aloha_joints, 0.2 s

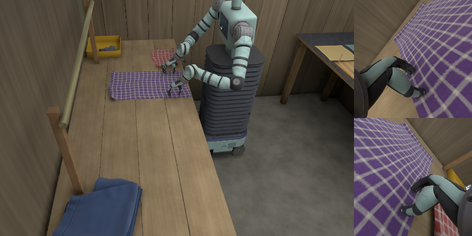R joints 41 12 -54 94 35 -105 99, 461 18 812, 0 0 -100, 100 -1 0, 50, tips 13 9 104, 17 70 105, 4 72 105. L joints 14 47 -23 111 46 -78 61, 460 285 812, 0 0 -100, -100 0 0, 50, tips 13 -8 104, 17 -70 105, 4 -72 105. Torso joints 270. Base. Camera 711 1752 1893, -14 -74 -66, -99 15 4
[0.253, 0.813, -0.405, 1.939, 0.798, -1.357, 1.063, 0.62, 0.013, -0.008, 0.104, 0.017, -0.070, 0.105, 0.004, -0.072, 0.105, 0.723, 0.206, -0.944, 1.636, 0.611, -1.829, 1.730, 0.61, 0.013, 0.009, 0.104, 0.017, 0.070, 0.105, 0.004, 0.072, 0.105, 0.270, 0.000, 0.000, 0.000]

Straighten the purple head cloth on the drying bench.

[0.259, 0.823, -0.397, 1.959, 0.835, -1.395, 1.079, 0.61, 0.013, -0.007, 0.105, 0.018, -0.070, 0.105, 0.003, -0.069, 0.106, 0.720, 0.204, -0.925, 1.661, 0.632, -1.866, 1.729, 0.62, 0.013, 0.007, 0.104, 0.018, 0.071, 0.106, 0.004, 0.069, 0.106, 0.270, 0.000, 0.000, 0.000]
